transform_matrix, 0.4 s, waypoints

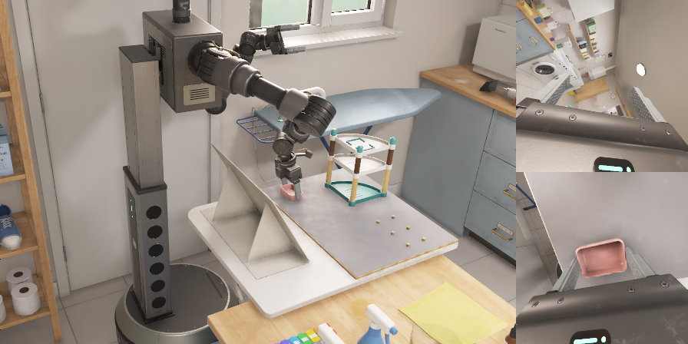R 336 -358 936, 22 1 -97, 6 -100 0, 79. L 521 -29 1398, 76 -62 20, -46 -29 84, 110. Base. Camera -622 -1909 2010, 41 77 -48, 89 -44 4
right matrix: 0.973 0.057 0.224 0.336 0.056 -0.998 0.012 -0.358 0.225 0.001 -0.974 0.936; gripper: 0.079
left matrix: 0.462 -0.461 0.758 0.521 0.729 -0.290 -0.621 -0.029 0.506 0.839 0.202 1.398; gripper: 0.110
base: 0.000 0.000 0.000

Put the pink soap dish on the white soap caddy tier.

right matrix: 0.973 0.056 0.225 0.340 0.055 -0.998 0.011 -0.359 0.225 0.001 -0.974 0.968; gripper: 0.069
left matrix: 0.462 -0.461 0.758 0.521 0.728 -0.290 -0.621 -0.029 0.506 0.839 0.202 1.398
